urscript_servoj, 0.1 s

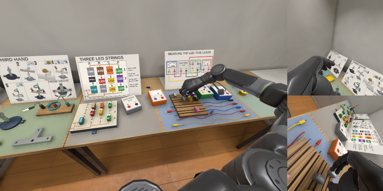R joints 89 87 -97 78 132 -60 -103, 443 -529 95, 35 -10 -93, 29 96 1, 25, tips 15 27 124, 24 66 125, 6 67 126, -10 40 66, -22 39 60. L joints 62 75 -11 134 49 -95 99, 434 367 441, 77 -22 -60, -50 -79 -35, 96, tips 15 12 123, 21 -106 124, 4 -106 125, -13 -107 122, -28 -104 102. Torso joints 266. Base. Head -25 40. Camera 98 -38 560, 65 -33 -69, -43 -90 3
servoj([1.5577, 1.5103, -1.6852, 1.3669, 2.3048, -1.0386, -1.8025]) # right
rq_move(189) # right
set_thumb([0.015, 0.027, 0.124]) # right
set_index([0.024, 0.066, 0.125]) # right
set_middle([0.006, 0.067, 0.126]) # right
set_ring([-0.010, 0.040, 0.066]) # right
set_little([-0.022, 0.039, 0.060]) # right
servoj([1.0787, 1.3047, -0.1879, 2.3404, 0.8488, -1.6514, 1.7341]) # left
rq_move(0) # left
set_thumb([0.015, 0.012, 0.123]) # left
set_index([0.021, -0.106, 0.124]) # left
set_middle([0.004, -0.106, 0.125]) # left
set_ring([-0.013, -0.107, 0.122]) # left
set_little([-0.028, -0.104, 0.102]) # left
set_torso([0.266])
set_base([0.000, 0.000, 0.0000])
set_head([-0.4443, 0.6989])

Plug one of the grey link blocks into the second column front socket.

servoj([1.5342, 1.5047, -1.6940, 1.3476, 2.3243, -1.0232, -1.8371]) # right
set_middle([0.006, 0.068, 0.125]) # right
set_little([-0.021, 0.039, 0.059]) # right
set_base([0.000, 0.000, -0.0001])
set_head([-0.4418, 0.6973])
